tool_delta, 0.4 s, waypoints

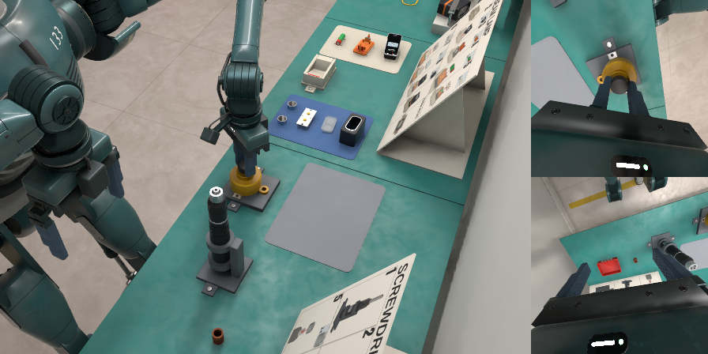R -238 604 488, 0 100 0, 46 0 89, 110. L -35 818 802, 0 100 0, -53 0 85, 29. Base. Camera 1692, 0 73 68, 100 -1 0

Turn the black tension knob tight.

R500500500 L501500501500500604471 B500500500
